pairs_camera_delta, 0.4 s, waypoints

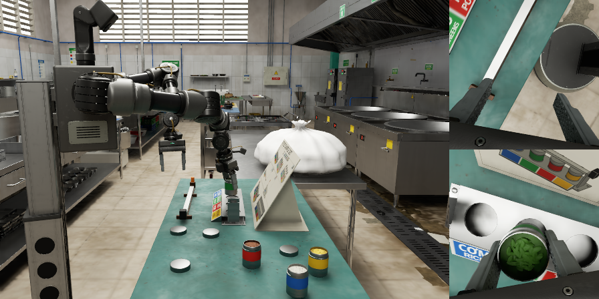R 29 153 1622, 22 93 31, 50 17 -85, 53. L -222 81 1621, 7 100 -6, -96 5 -27, 80. Base. Camera 543, 0 -98 -19

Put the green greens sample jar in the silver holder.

R: position x=+1 y=+2 z=-2 rotation rx=+0.2 ry=+0.0 rz=-0.3 grip=-10 | L: position x=+0 y=+0 z=-1 | base forward=+0 left=+0 turn_left=+0.0
